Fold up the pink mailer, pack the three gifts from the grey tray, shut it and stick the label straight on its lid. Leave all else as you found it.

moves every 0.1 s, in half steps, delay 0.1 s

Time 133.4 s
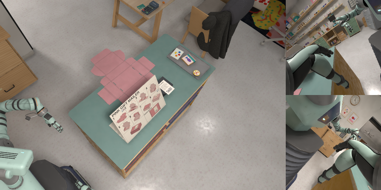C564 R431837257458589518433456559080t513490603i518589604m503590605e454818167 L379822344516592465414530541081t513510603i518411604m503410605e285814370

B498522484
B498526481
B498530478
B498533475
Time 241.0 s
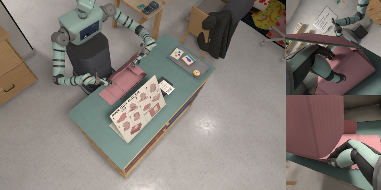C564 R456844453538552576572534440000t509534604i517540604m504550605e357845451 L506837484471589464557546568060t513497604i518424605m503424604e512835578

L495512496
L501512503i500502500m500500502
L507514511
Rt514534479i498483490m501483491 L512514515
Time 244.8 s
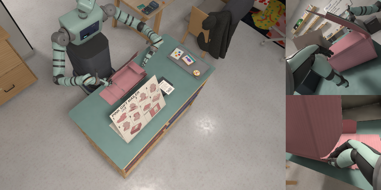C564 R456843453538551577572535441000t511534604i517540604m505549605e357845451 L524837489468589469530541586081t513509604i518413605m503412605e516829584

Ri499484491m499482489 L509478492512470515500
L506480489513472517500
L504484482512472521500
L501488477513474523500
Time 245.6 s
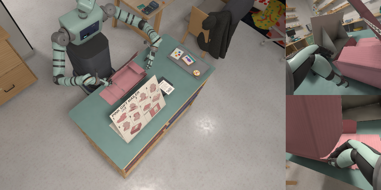C564 R456843453538551577572535441000t510534604i517540604m505549605e357845451 L526831482452583471481522596081t513509604i518412605m503412605e519822582

L496492475512478527500
L496492473513476525500
L496490473511476525500
L492492472511478525500
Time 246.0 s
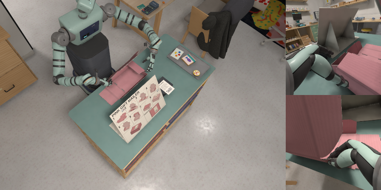C564 R456843453538551577572535441000t510534604i518540604m505549605e357845451 L525830475441575469462508592081t513509604i518412605m503412605e519819577

L485500468509478522500
L480508466508478520500
L475514466504482514500
L476518471501488509500
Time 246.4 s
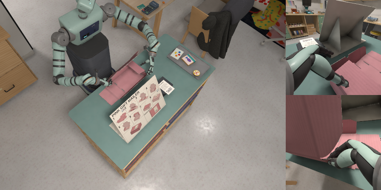C564 R456843453538551577572535441000t510534604i518540604m505549605e357845451 L522830468434566464447493584081t513509604i518412605m503412605e518818572

L482518484501492504500
L492518493
hold
L499502502
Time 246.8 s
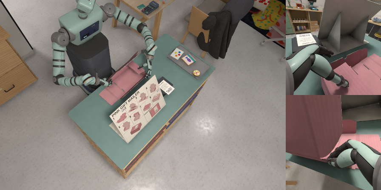C564 R456843453538551577572535441000t510534604i518540604m505549605e357845451 L519834463434564461442489581081t513509603i518412605m503412605e517820570

hold
Lt498499500
L497498503t497499500
R494496504e505504504 L494498504 B501500500
R489496507 L490498505t497499500 B504501501
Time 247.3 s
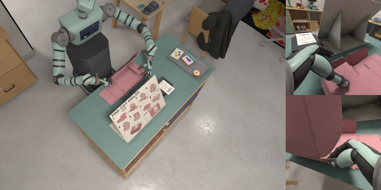C564 R456843453538551577572535441000t510534604i518540604m505549605e357845451 L519835463434564461442489581081t515510603i518412605m503412605e517820570

R486498510 L485498508t496498500 B507501501
R484500511 L484500511 B510501502
R481498513 L481500513500502500500 B512501502
R477498513 L477500513 B513502502
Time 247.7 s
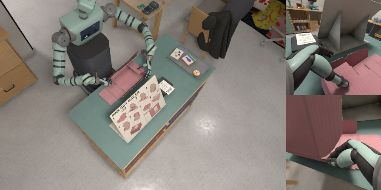C564 R456843453538551577572535441000t510534604i518540604m505549605e357846450 L518835463434564460442489580081t514510603i518412605m503412605e519821571

R473498516499500502500 L474498515 B514502502
R473496518 L473498516t496497499 B514502503
R475496519501502503500 L473498516499502497500t496496500 B514501503
R475498517 L474498515t496495500 B513501502
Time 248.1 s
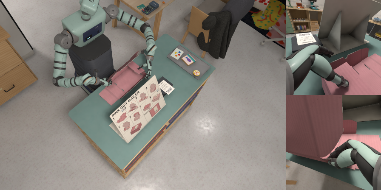C564 R456843453538552577573535441000t510534604i518540604m505549605e357846447 L519835463434564461442489580081t514509603i518412605m503412605e525821571

R478498514 L477498511 B512502502
R481498513 L482500511t495495501 B510502502
R488498511e494506506 L486500510 B507501501
R492498506 L491500508500502500500 B504500501
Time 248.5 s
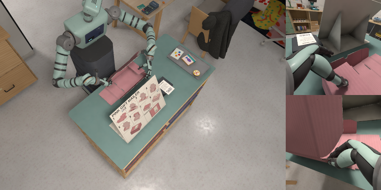C564 R456843453538552577572536441000t510534604i518540604m505549605e356846445 L519835463434564461442489580081t513507603i518412605m503412605e529822572

R494496504
hold
R499496502499500502500 L497500501
hold
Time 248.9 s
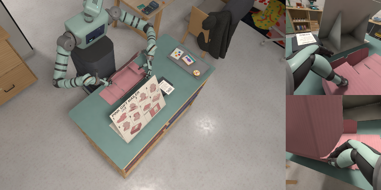C564 R456843453538551577572536441000t510534604i518540604m505549605e357847445 L519835463434564461442489581081t513506604i518412605m503412605e530822572

hold
L499498502500500500500
hold
hold
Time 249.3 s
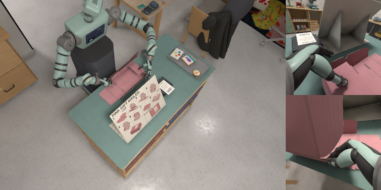C564 R456843453538552577572535441000t510534604i518540604m505549605e357846445 L519835463433564462442488581081t512506604i518412605m503412605e530822572

hold
hold
Lt497498500
hold
hold
hold
hold
hold
hold
hold
Lt498498500
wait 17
Lt498498500
hold
hold
hold
hold
hold
hold
hold
hold
Lt499498501
hold
hold
hold
hold
Lt498499500
hold
hold
hold
hold
hold
hold
hold
hold
hold
hold
hold
hold
hold
hold
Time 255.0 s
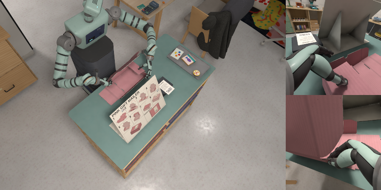C564 R456843453538552577572536441000t510534604i518540604m505549605e357846445 L519835463433564462442488581080t513505604i518412605m503412605e530822572

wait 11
Lt499499499
hold
L497498501500500500500
L498502499506500506500
L500506500516500514500
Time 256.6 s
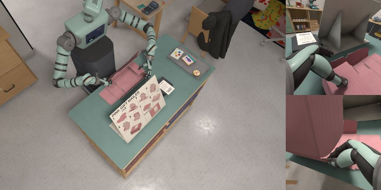C564 R456843453538552577572535441000t510534604i518540604m505549605e357846445 L519835463433564462442487581080t513505603i518412605m503412605e530822572

L500510500523502518500
L497512501523502518500t499501501
L497510501523502518500t499502501
L499508502521502518500t499501500
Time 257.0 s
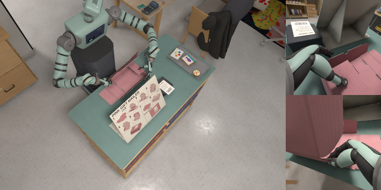C564 R456843453538552577572536441000t510534604i518540604m505549605e357846445 L519838463424559474447466577081t513506603i518412605m503412605e530818567

L499504502511500510500t500499500
Lt500498500
L499498504500500500500
Lt500498500
hold
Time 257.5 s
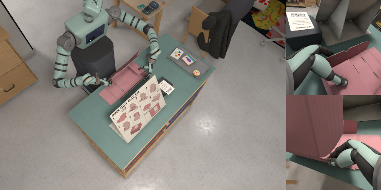C564 R456843453538552577572535441000t510534604i518540604m505549605e357846445 L518839464419555478450456575081t513506603i518412605m503412605e530817564

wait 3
L499496504498498499500t500495503i500502501m500501500
L498494506t499490502i500508501m500507500
L496496507t499489501i500512501m500512500
L494500506500502500500t499490500i500507500m500512500
